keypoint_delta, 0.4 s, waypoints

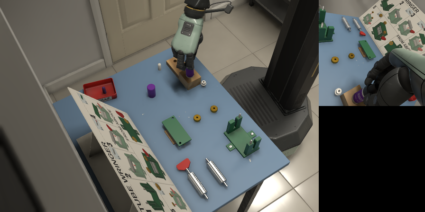R 68 914 791, 3 100 7, -46 8 -89, 18, tips 16 35 148, 31 70 149, 7 73 149, -13 51 68. Base. Camera 1036, -3 83 56, 100 4 0

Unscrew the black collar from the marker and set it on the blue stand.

R510499496469502489511500512t505537486i498489496m500484493r500499500 B500500500
